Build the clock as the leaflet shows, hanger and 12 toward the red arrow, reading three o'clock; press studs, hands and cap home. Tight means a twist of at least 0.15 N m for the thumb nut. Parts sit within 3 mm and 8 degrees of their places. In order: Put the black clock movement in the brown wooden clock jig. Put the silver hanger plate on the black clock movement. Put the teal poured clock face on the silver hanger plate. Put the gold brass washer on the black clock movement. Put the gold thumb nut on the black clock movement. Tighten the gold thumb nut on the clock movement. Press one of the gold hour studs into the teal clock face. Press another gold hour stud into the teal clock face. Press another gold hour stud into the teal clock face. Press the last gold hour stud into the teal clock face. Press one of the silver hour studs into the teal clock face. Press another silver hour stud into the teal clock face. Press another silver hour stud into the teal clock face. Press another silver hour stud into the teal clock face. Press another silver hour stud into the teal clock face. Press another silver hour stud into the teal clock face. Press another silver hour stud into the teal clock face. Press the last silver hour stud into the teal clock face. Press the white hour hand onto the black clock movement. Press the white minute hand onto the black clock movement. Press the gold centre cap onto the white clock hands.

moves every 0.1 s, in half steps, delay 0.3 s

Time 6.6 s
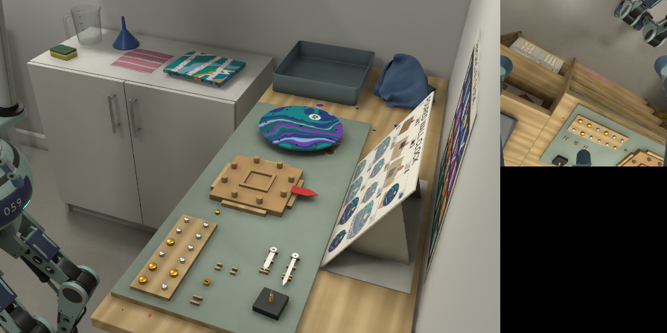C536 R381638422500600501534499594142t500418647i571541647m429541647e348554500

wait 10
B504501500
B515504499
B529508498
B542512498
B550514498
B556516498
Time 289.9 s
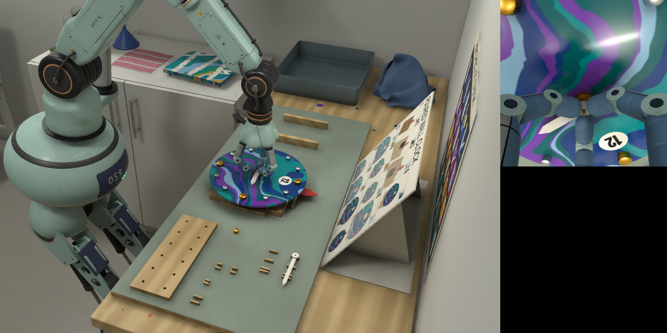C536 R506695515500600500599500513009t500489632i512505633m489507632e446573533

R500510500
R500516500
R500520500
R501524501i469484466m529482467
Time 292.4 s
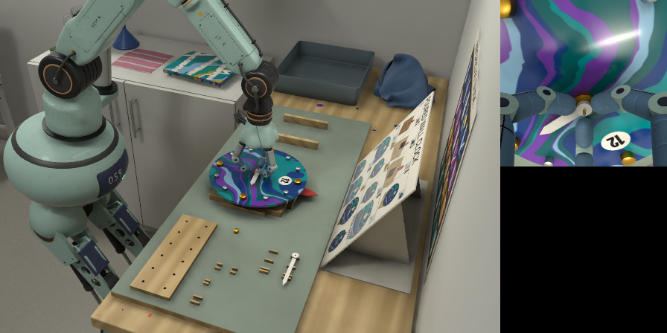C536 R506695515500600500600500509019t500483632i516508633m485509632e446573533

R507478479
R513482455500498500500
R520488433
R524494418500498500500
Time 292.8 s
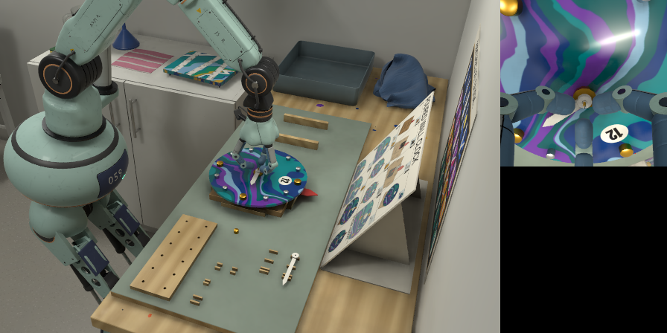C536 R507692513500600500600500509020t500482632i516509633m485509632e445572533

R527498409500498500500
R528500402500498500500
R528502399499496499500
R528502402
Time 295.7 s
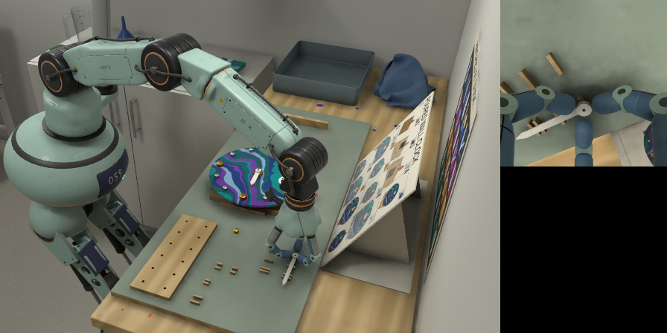C536 R526706451500600500599500516020t500482632i516509633m485509632e460615500

Rt500504500i496497500m504498500
Rt500499500i499500499m501500500
Rt500502498i496498497m504498497
Rt500504496i493496494m507496494
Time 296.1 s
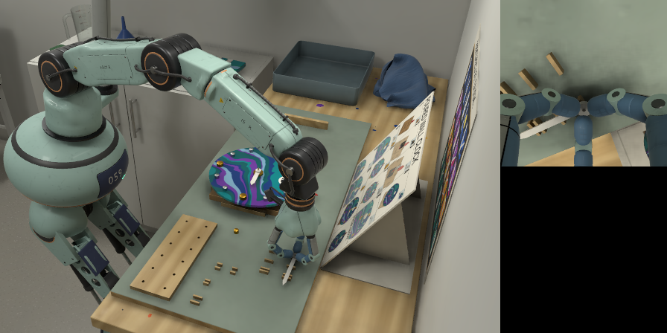C536 R526706450500600500599500516009t500488633i511506633m488506633e460615500

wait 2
R500492500
R500482500
R500468500
R499456501500496500500
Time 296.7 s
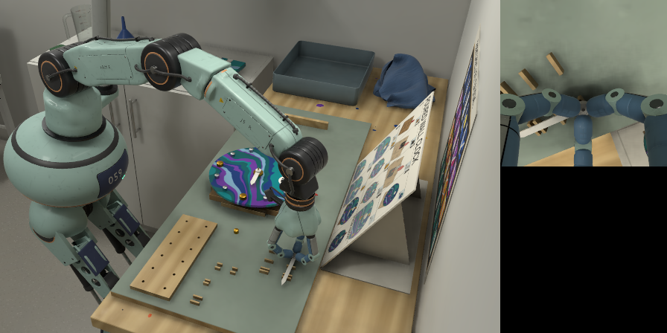C536 R526706451500600500599500516009t500488632i510506633m489506633e460615500

R495446514500474500500
R491442533500452500500
R484454560500444500500
R476472582501442501500t500505497
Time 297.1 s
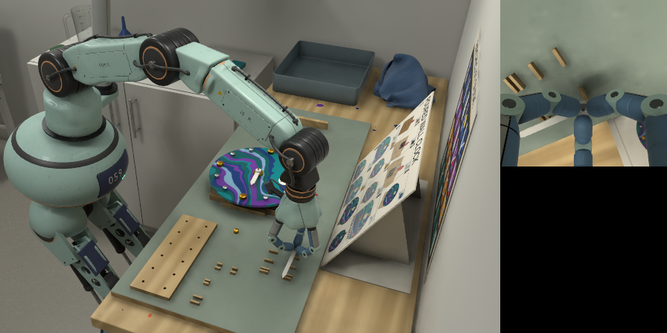C536 R526698451500600500598500520009t500488632i510506633m489506633e459609502

R472484595501440501500i492495494m508496494
R469494598499442501500t500506496i491495493m509496493
R469500598499442501500m509495493
R469500598501442501500
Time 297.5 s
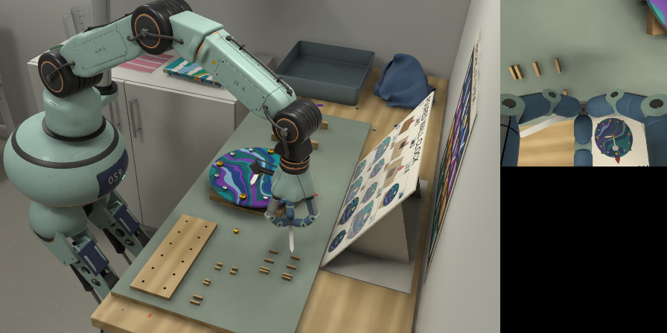C536 R522689465500600500581500559009t500488632i510506633m489506633e454592512

R470500597501442501500
R470500597501442501500
R473500591501442501500
R474500584500442500500
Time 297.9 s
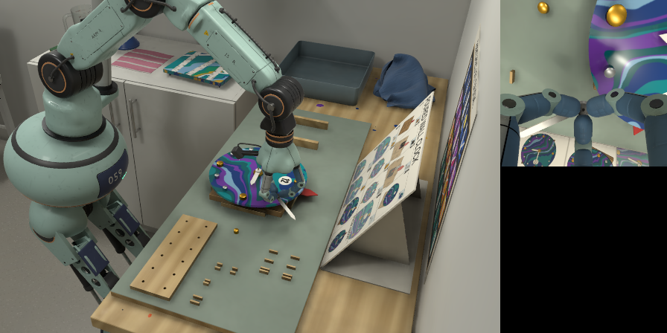C536 R516689484500600499552500585009t500488632i510506633m489506633e450582520

R478502571500442500500
R483504558501446501500
R487506543501468501500
R491506530500488500500
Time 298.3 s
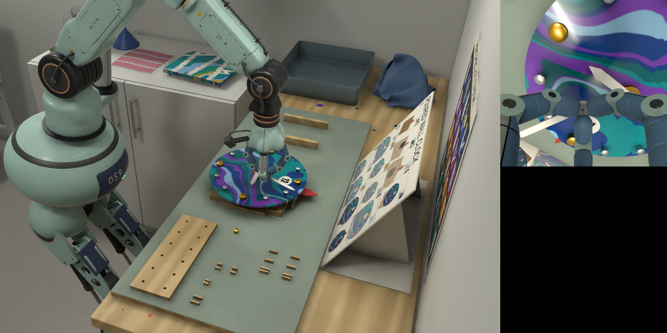C536 R509689506501600499505501600009t500488632i510506633m489506633e444572531

R496506516
R500502506501500501500
R500500500
hold
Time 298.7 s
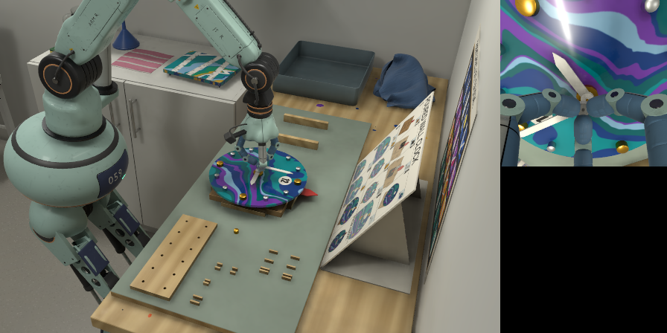C536 R506690515500600499484501599009t500488632i510506633m489506633e443571534

hold
R500504500500498500500
R501506499500496500500
R501510499
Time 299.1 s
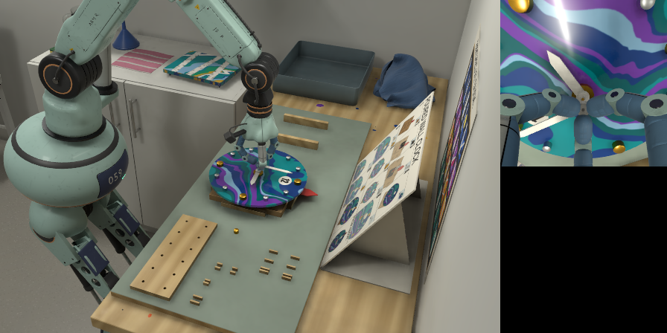C536 R506690515500600500484500599009t500488632i510506633m489506633e443571534

R500512500
R500512500
R500510500
hold
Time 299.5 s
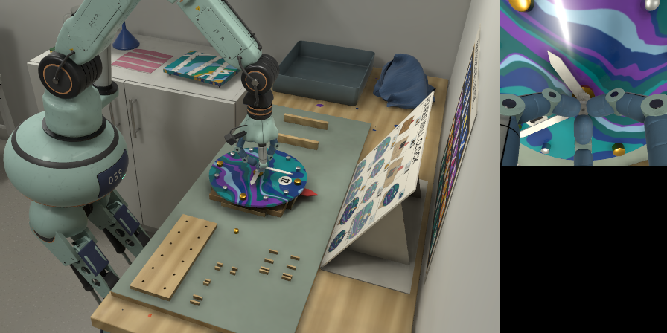C536 R506692515500600500482500598009t500488632i510506633m489506633e444572534

R500502500
hold
hold
Rt500512491i483491486m517491486
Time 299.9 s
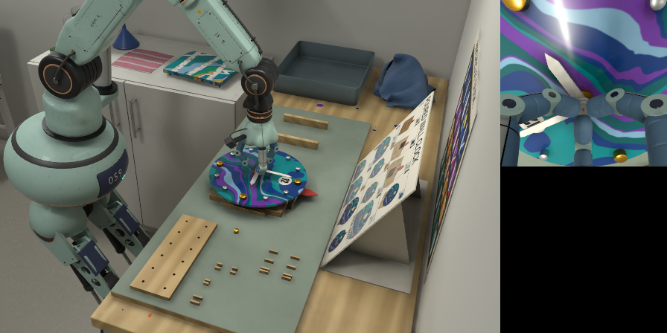C536 R506694515500600500482500598009t500488632i510506633m489506633e445572533

Rt500520483i475486473m525486474
Rt500523479i471484466m529484467
Ri471483466
Rm530484466
hold
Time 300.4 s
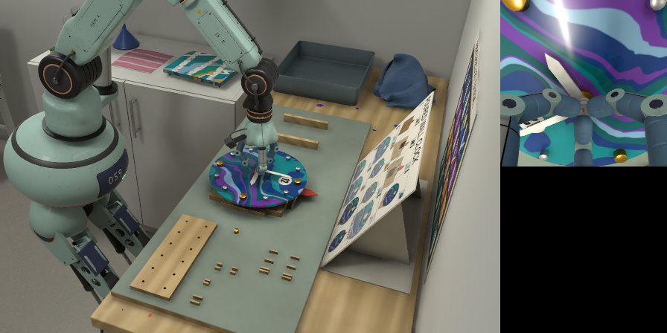C536 R506694515500600500482500598009t500488632i510507633m488506633e445572533

hold
R500502500500488500500
R500502500500476500500
R500502500500482500500
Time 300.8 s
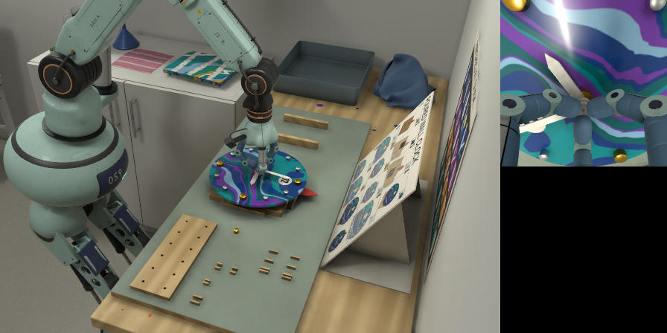C536 R506694515500600500482500598008t500488633i510507633m488506633e445572534

hold
hold
R500504500500502500500
R500506500500504500500
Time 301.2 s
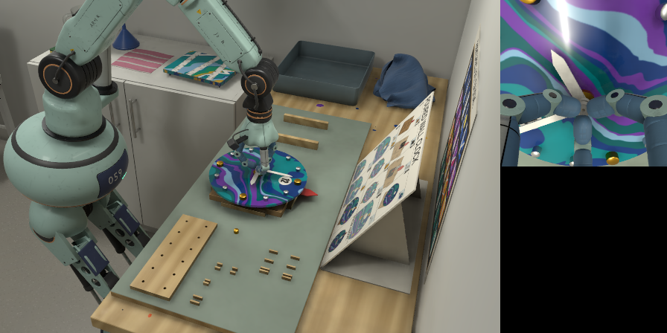C536 R506694515500600500471500596008t500488633i510507633m488506633e445572533

R500510500
R500514500
R500520500
R500524500
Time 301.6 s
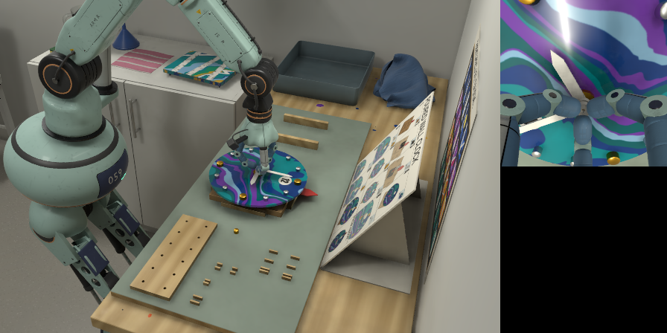C536 R506694515500600500473500596009t500488632i510507633m488506633e445572533

R501528501
R501530501
hold
hold
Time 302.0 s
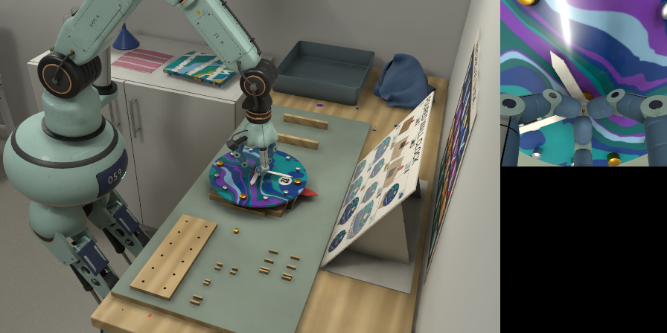C536 R506694515501600500473500596009t500488632i510507632m488506632e445573533

R501522501
R501516501
R501508501
R501504501t500518486i477485477m525487477
R501502501t500507495i491494493m510495493
R500500500t500499500i501500500m499500500
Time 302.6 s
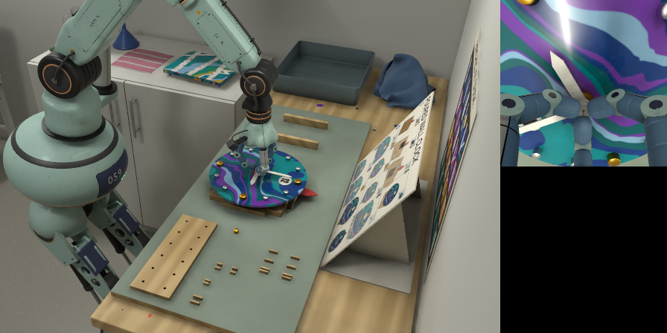C536 R506694515500600500473500596009t500488632i510507632m488506632e445573533

Rt500497500i502502500m497502500
Rt500495500i504503500m496503500
Rt500495500i505503500
hold
hold
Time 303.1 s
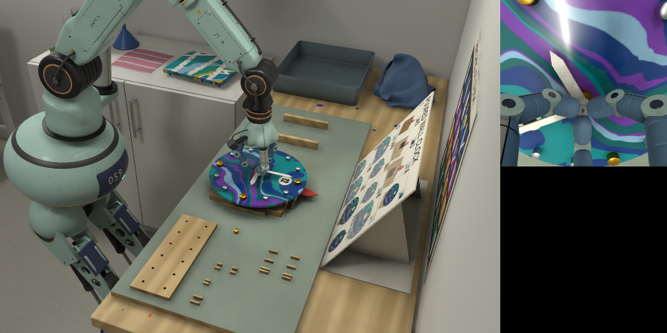C536 R506694515500600500473500596011t500486632i510507633m487506633e445573533

Ri502500500
R500498500t500501500i500499500m502500499
R500488500
R498480493m501500500
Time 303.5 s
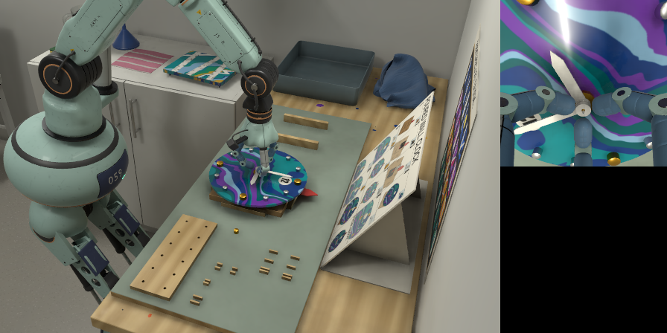C536 R506694515500600500473500596019t500482632i515510633m484508633e445572533

R493482473500504500500
R487488451500508500500
R481494431500508500500
R476498418500508500500
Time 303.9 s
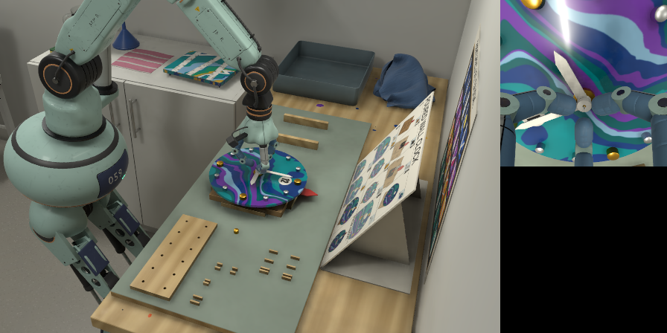C536 R506691512500600500474500597018t500483632i515509632m485509633e443571533

R472500409500510500500
R472502403499508501500
R473504404497508500500
R473508413499508499500
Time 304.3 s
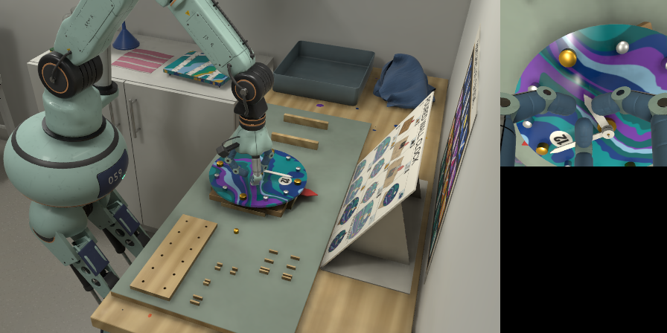C536 R500690495500600501481499598018t500483632i514509632m485509633e441572526

R479518427500508500500
R482526444499508501500
R491530466499506501500
R494528483500504500500
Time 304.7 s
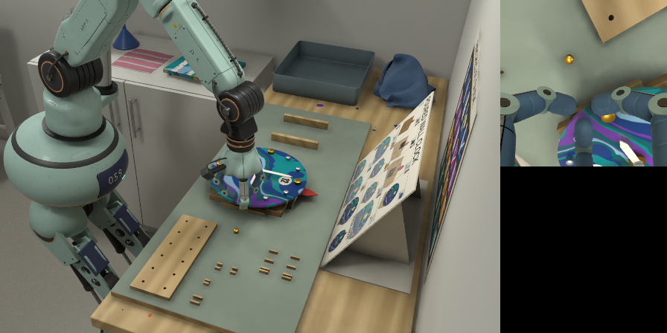C536 R495691478501600500486500599018t500483632i514509632m485509633e440574519

R499516496499502499500
hold
R500500500
hold
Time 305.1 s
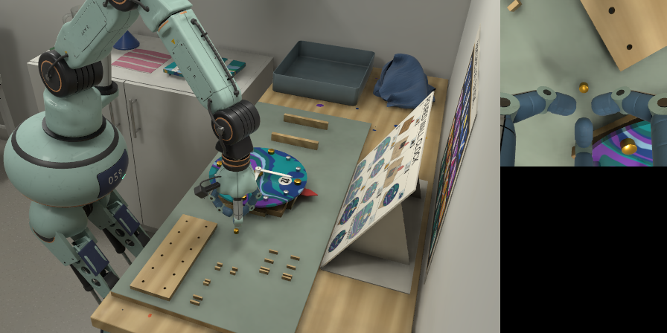C536 R493697471500600500490500599018t500483632i514509632m485509633e442578514

R500502500
R501510501
R500518503
R499526501
R500532500
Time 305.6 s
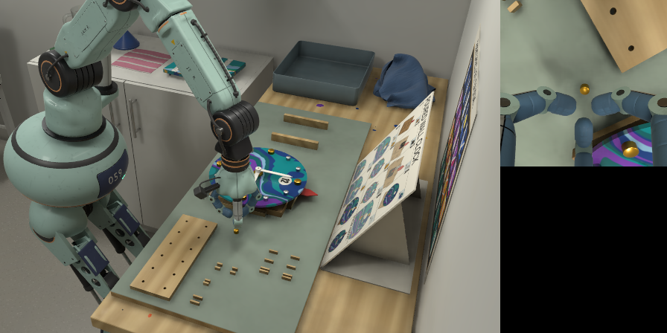C536 R493697471500600500490500599018t500483632i514509632m485509633e442578514

R500532500
R500530500
R500522500
R500516500
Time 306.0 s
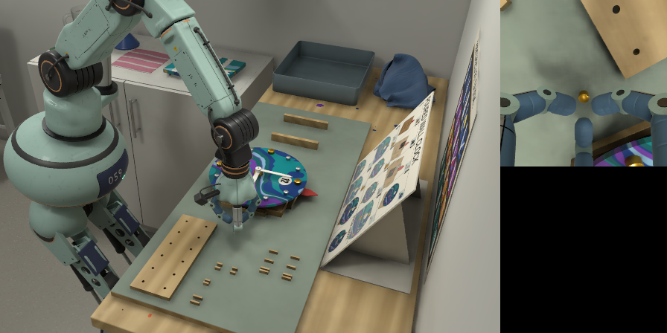C536 R493704471500600500490500599018t500483632i514509632m485509633e445582512

hold
hold
Rt500504500i496497500m504497500
hold
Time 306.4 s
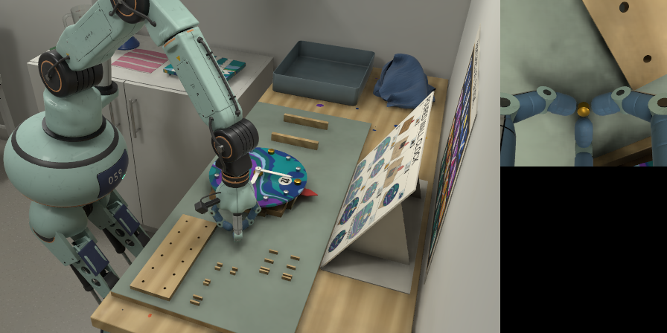C536 R493708471500600500490500599018t500483632i514509632m485509633e446584511

Rt500504500i496497500m505497500
Rt500504501i496498500m505497500
Rt500504501i498499500m503499500
Rt500501499i497499498m503499498
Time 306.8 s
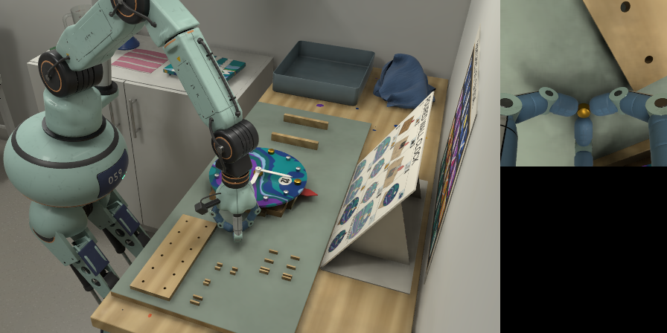C536 R493708471500600500490500599011t500487632i512506633m488506633e446584511

Rm503499497
Ri497498497
hold
Ri498499498
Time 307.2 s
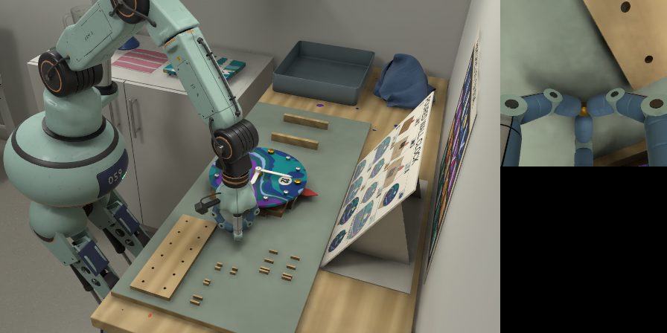C536 R493708471500600500490500599008t500488633i510506633m490506633e446584511

hold
hold
R500494500
R500484500
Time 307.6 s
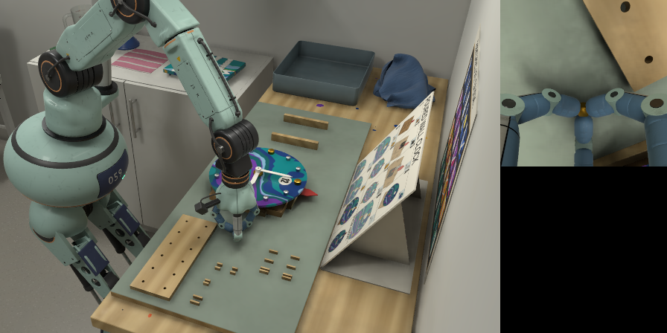C536 R493708471500600500490500599008t500488632i511505632m490506633e446584511

R500472500
R499464501
R501454504
R503446511
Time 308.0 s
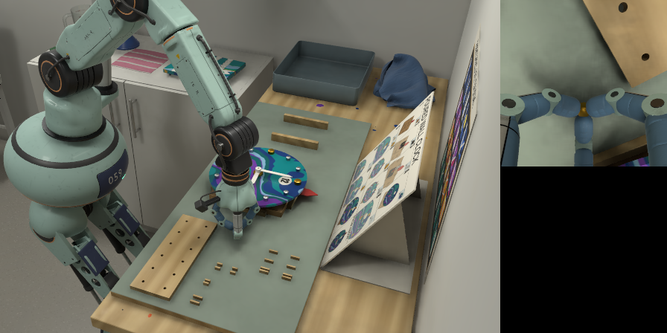C536 R493705471500600500490500599008t500488632i511506632m490506633e445582512

R510446532i498499499m501498498
R516452555501500501500
R522468575
R528482589
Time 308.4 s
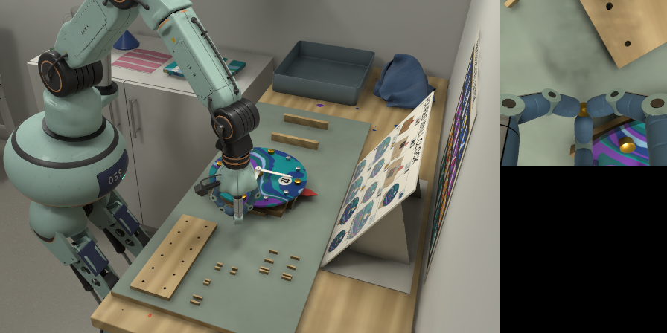C536 R494695473500600500490500599008t500488632i511506632m490506633e442578515

R528494591
R525498589t500502498m502500499
R524500579
R521502570
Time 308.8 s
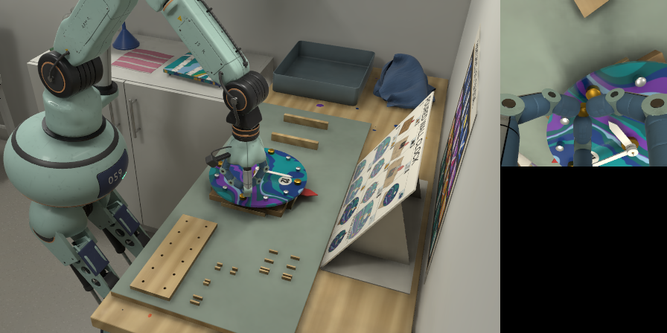C536 R499689490500600500490500599008t500487632i511505632m489505632e440572523

R518504559
R515504548
R513506538
R509508528
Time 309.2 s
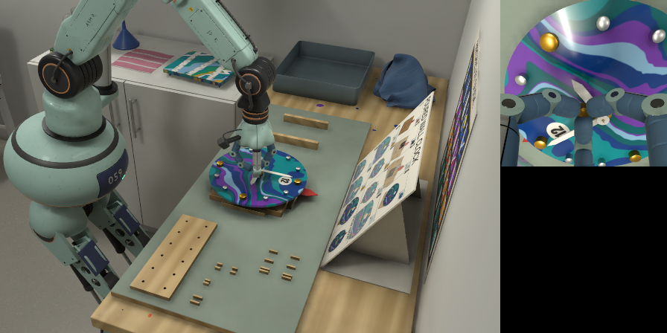C536 R505689508500600500490500599008t500488631i511506632m490506632e442571532

R503504514
hold
R500500500501500499500
hold
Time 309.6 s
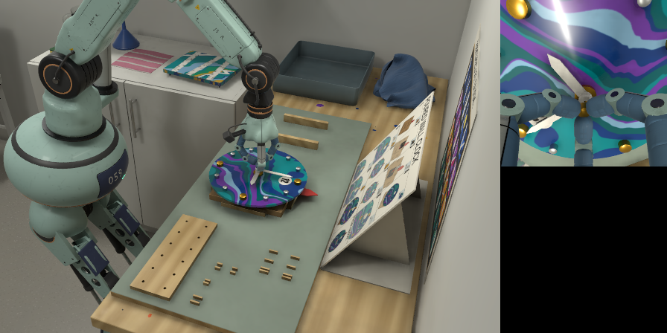C536 R507690515500600500490500599008t500488631i511506632m490506632e444571534

hold
R500502500
R500506500t500501499m501499500
R500508500
R500508500
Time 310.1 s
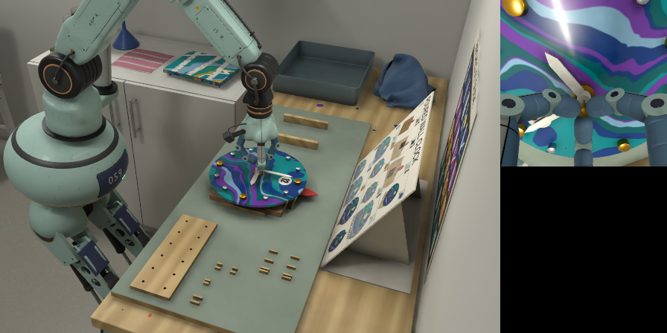C536 R507690515500600500490500599008t500488631i511506632m490506632e443571534

R500508500
R500506500
hold
Rt500501500
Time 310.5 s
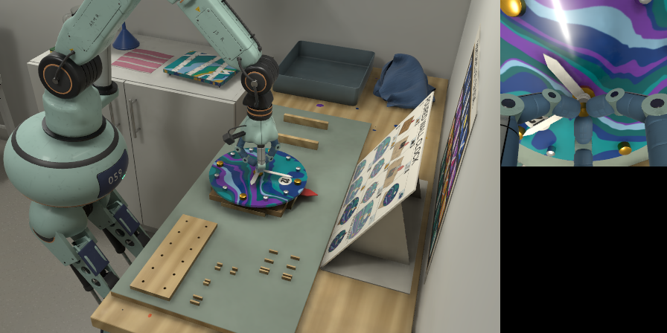C536 R507692515500600500490500599008t500488631i511506632m489506633e444572534

hold
Rm502498499
Ri498500499m502499499
Rt500500499i499500500m501500500
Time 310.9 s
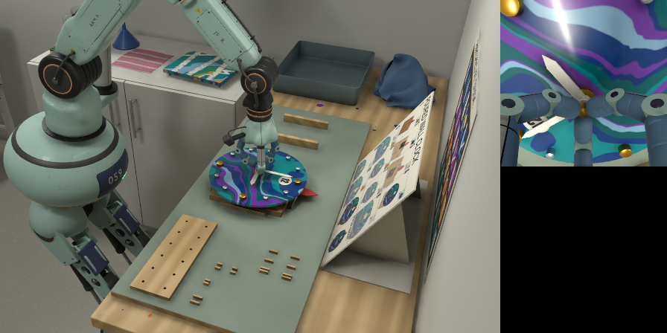C536 R507693515500600500490500599008t500488631i511506632m489506633e444572534

Rt500499500i501501500m499501500
R500496500
R500490500t500499500
R500486500
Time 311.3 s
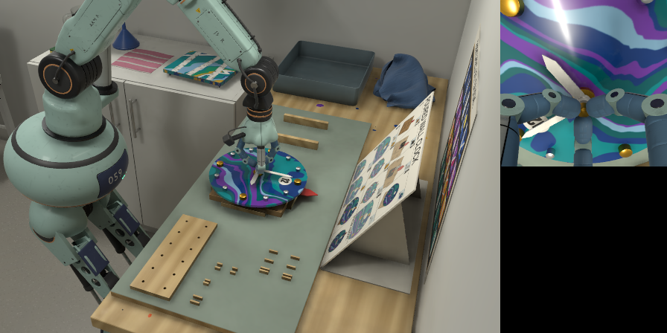C536 R507693515500600500490500599008t500488631i511506632m489506633e444572534

R500488500i501500500m499501500
R500492500t500500501
Rt500499501
Ri501501500
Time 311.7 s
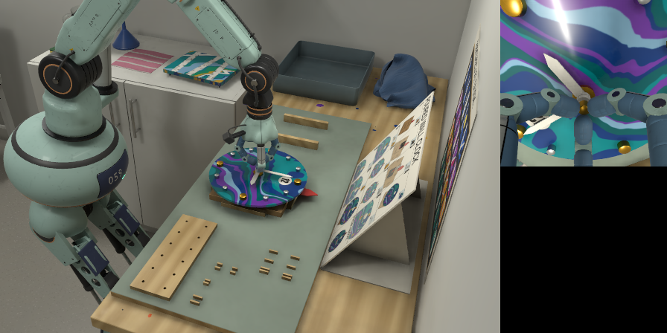C536 R507691515500600500490500599010t500487631i511506632m488506633e443571534

Rt500504501i496498501m505497500
hold
Rt500505500i496498500
Rt500505500i495497500m505497500
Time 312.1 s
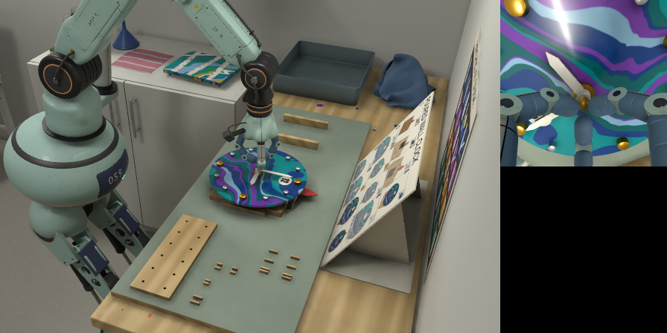C536 R507690515500600500490500599011t500487632i512507632m488507633e443571534

R500502500t500505500i495497500m505497500
R500506500t500503500i497499499m502499499
R500510500t500503498i496498497m505498497
R500514500t500504497i495497496m505497496
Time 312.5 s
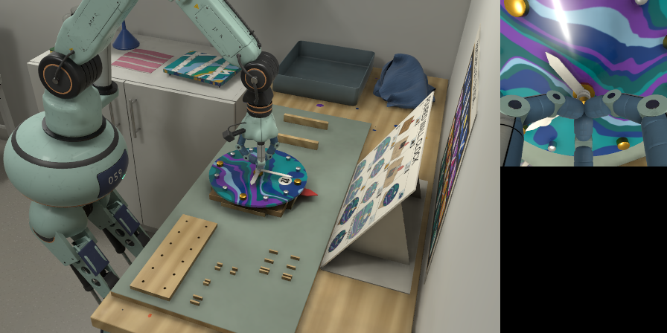C536 R507690515500600500490500599000t500492633i507504634m493504634e443571534

R500516500t500507495i490494492m510494492
R500520500t500516488i479488481m521488481
R500526500t500522480i471484467m529484467
R501528499t500523479i471484465m529483465
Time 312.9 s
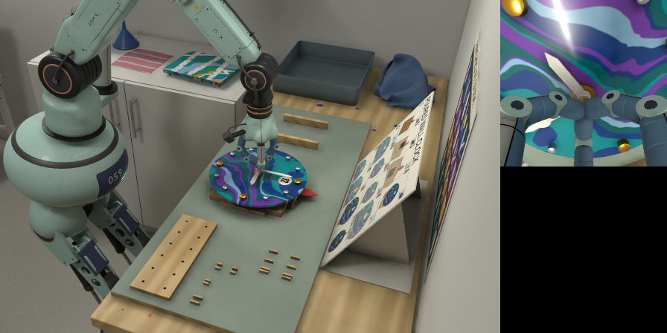C536 R507691515501600500490500599000t500494632i507504632m493503632e444571534

R500528500t500522480i472483466m529483466
Ri472483467
hold
hold
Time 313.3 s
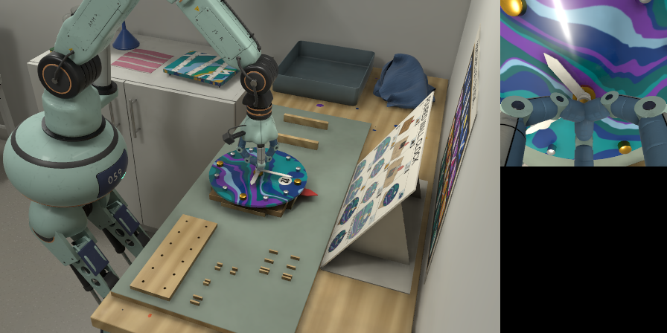C536 R507691515501600500490500599000t500495630i506504631m494504631e444572534

R500520500
R500512500
R500508500
R500504500i472484467m528483466
R500500500t500515486i479488477m522487477
R500496500t500501496i494497493m506497493
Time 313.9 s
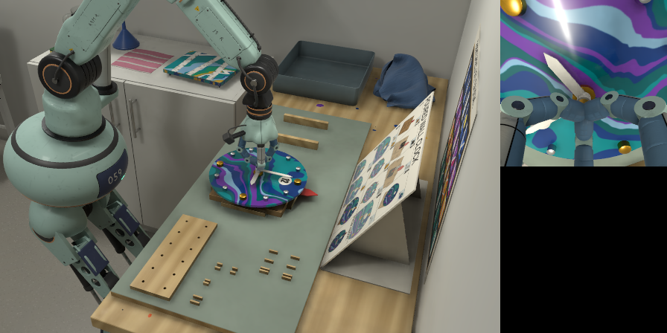C536 R507691515501600500490500599000t500495631i505503631m495503631e444571534

R500494500t500490501i507504500m493504500
R500494500t500490501i509505501m491505501
Ri508505502
hold
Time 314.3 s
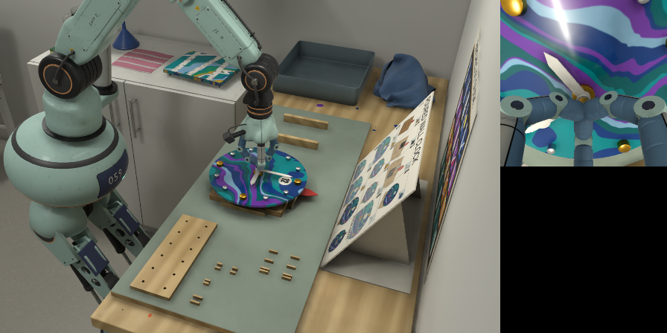C536 R507690515500600500490500599000t500492630i506503631m494503631e443571534

hold
hold
R499488499
R500474500t500494500i505503500m495503500
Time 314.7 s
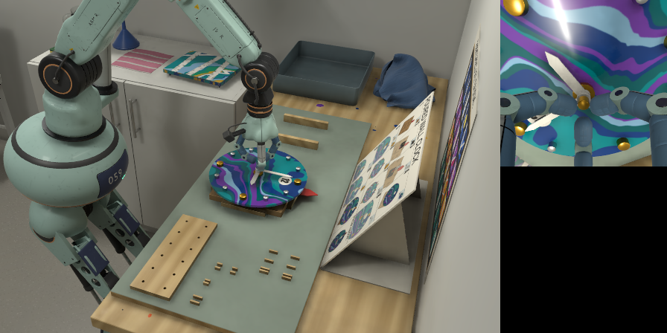C536 R507690515500600500490500599016t500484632i514508632m486508633e443571534

R500460503t500488501i510506500m490506500
R497452509
R489448528t500493500
R482448550
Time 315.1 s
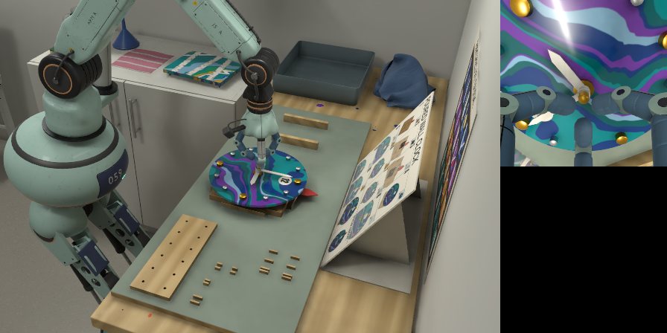C536 R507686515500600500490500599021t500481632i516509632m484509633e442570534

R478460571
R473478585
R470490594
R469498595
